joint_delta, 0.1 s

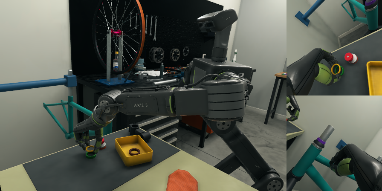R joints 14 31 -28 117 -164 30 -160, 526 -92 18, 62 36 -70, 61 33 72, 0, tips 14 41 124, 21 51 126, 4 50 125, -12 51 122, -28 53 109. L joints 106 60 -117 93 101 -40 -6, 547 285 34, 1 0 -100, -82 57 -1, 29, tips 15 -25 125, 24 -68 126, 6 -68 125, -10 -41 58, -22 -41 53. Torso joints 347. Base. Camera 414 896 414, -6 -96 -28, -100 4 6

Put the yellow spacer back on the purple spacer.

Rt500502499i499497499m500499500r500500500l500501500 L500500500500500500500486t500490498i499505499m501505499r500500500l501501500 B500500500
